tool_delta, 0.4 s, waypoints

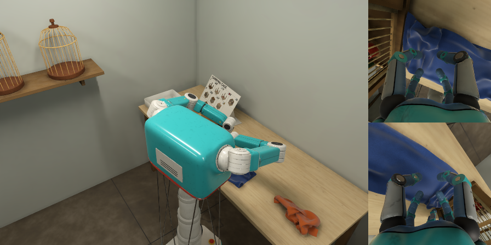R 226 1259 1301, -17 98 15, -46 -21 86, 42, tips 0 -28 124, 28 0 123, 0 28 123, -28 0 123. L 236 1259 1444, -12 98 13, 98 9 19, 41, tips 0 27 123, 27 0 123, 0 -27 123, -28 0 123. Base. Camera 1353, -1 59 81, 100 2 0

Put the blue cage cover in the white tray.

R471446482517501445499t500500500i500500500m500500500r500500500 L477473495496488470501t500500500i500500500m500500500r500500500 B500500500
